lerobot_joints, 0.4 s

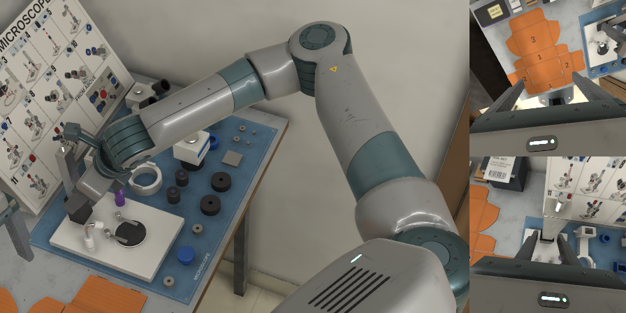R joints 89 49 -103 106 57 -58 59, 718 -255 894, 53 9 -84, 18 -98 0, 51. L joints 98 18 -78 94 -81 103 -102, 589 32 1092, 0 0 -100, 0 -100 0, 128. Torso joints 690. Base. Camera 31 258 1969, 35 -54 -77, -84 -55 0
{"right_j1.pos": 88.7, "right_j2.pos": 48.6, "right_j3.pos": -102.5, "right_j4.pos": 106.4, "right_j5.pos": 56.6, "right_j6.pos": -57.7, "right_j7.pos": 59.5, "right_grip.pos": 40, "left_j1.pos": 98.1, "left_j2.pos": 18.4, "left_j3.pos": -78.5, "left_j4.pos": 94.2, "left_j5.pos": -81.2, "left_j6.pos": 103.4, "left_j7.pos": -102.4, "left_grip.pos": 100, "t1.pos": 690.3, "forward.pos": 0.0, "left.pos": 0.0, "turn_left.pos": 0.0}

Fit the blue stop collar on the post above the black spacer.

{"right_j1.pos": 92.6, "right_j2.pos": 52.9, "right_j3.pos": -101.1, "right_j4.pos": 116.3, "right_j5.pos": 56.1, "right_j6.pos": -67.7, "right_j7.pos": 70.6, "right_grip.pos": 40, "left_j1.pos": 98.0, "left_j2.pos": 18.4, "left_j3.pos": -78.6, "left_j4.pos": 94.3, "left_j5.pos": -81.4, "left_j6.pos": 103.3, "left_j7.pos": -102.4, "left_grip.pos": 100, "t1.pos": 692.2, "forward.pos": 0.1, "left.pos": 0.1, "turn_left.pos": 0.0}
